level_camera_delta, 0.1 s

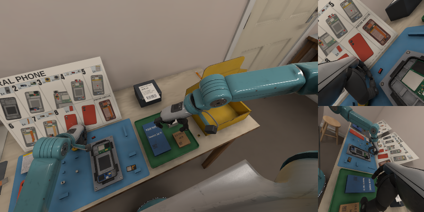R 45 457 256, 4 100 -1, -98 4 19, 40, tips 15 9 115, 15 85 117, 6 44 75. L -333 592 270, -2 100 4, 26 4 -97, 2, tips 18 -34 106, 19 -59 107, 6 -43 66. Base. Head -23 52. Camera 587, 0 78 62, 100 0 0

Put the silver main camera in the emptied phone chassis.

R500500500500500500501t500500500i500500500m500500500 L500496500500503500498t501496498i500505498m500500498 B500500500
